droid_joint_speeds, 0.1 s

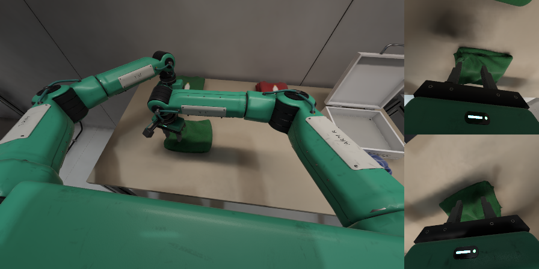R joints 76 -6 -92 84 -106 89 -75, 477 181 926, 3 -2 -100, 25 97 -1, 45. L joints 71 34 -77 74 -93 91 42, 662 218 919, -19 -14 -97, 8 -99 13, 47. Torso joints 694. Base. Head 8 55. Camera 128 12 1474, 56 8 -82, 14 -99 0

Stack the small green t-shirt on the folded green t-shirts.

[0.01, 0.29, 0.10, 0.44, -0.07, 0.02, 0.79, 0.56, 0.13, -0.25, -0.06, -0.22, -0.04, 0.15, 0.02, 0.58, 0.000, 0.000, 0.000, 0.00, 0.00, 0.00]
